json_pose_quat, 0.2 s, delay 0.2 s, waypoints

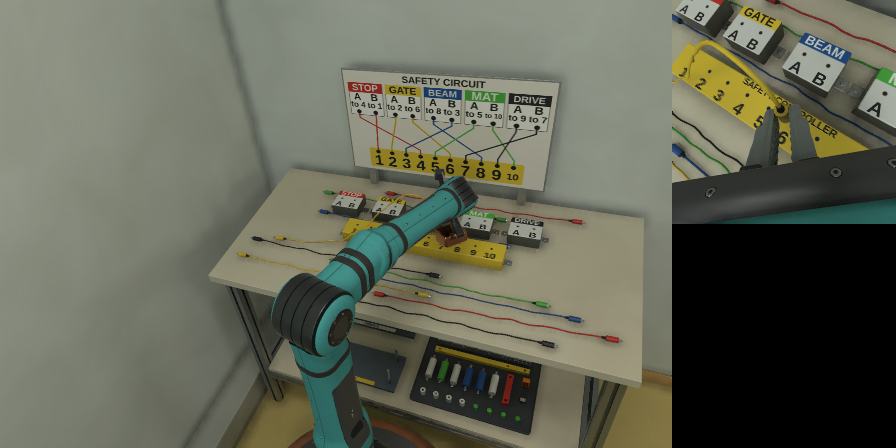R 674 -24 139, 47 44 -76, 68 -73 0, 13. Base. Camera -440 -353 1150, 66 38 -66, 39 -91 -14
{"arm": {"position": [0.674, -0.024, 0.139], "rotation": [0.127, -0.873, -0.345, -0.321], "gripper": 0.013}, "base": [0.000, 0.000, 0.000]}

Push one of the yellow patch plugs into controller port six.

{"arm": {"position": [0.674, -0.024, 0.101], "rotation": [0.133, -0.868, -0.318, -0.359], "gripper": 0.000}, "base": [0.001, -0.001, 0.000]}
